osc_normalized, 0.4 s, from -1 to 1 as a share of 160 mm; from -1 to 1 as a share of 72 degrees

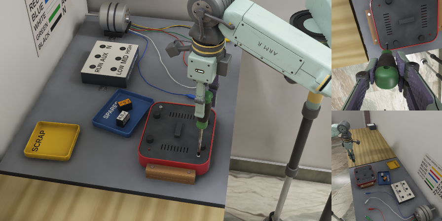R 517 162 224, 0 0 -100, -46 -89 0, 31. Base. Camera 659 885 886, -6 -73 -68, -100 8 0

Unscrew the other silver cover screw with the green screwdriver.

[0.011, 0.003, -0.001, -0.001, -0.001, -0.642, 1.00, 0.000, 0.000, 0.000]
